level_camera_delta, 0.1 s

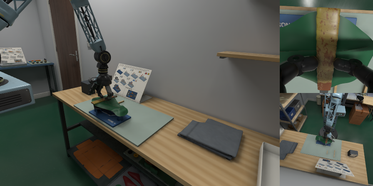R -225 392 891, -1 100 -1, -76 0 65, 26, tips 0 -26 158, 30 121 161, 0 22 159, -30 120 161. Base. Camera 514, 1 36 93, 100 -4 0

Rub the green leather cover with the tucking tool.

R490504508498500498485t500508497i500503497m500488496r500504497 B500500500
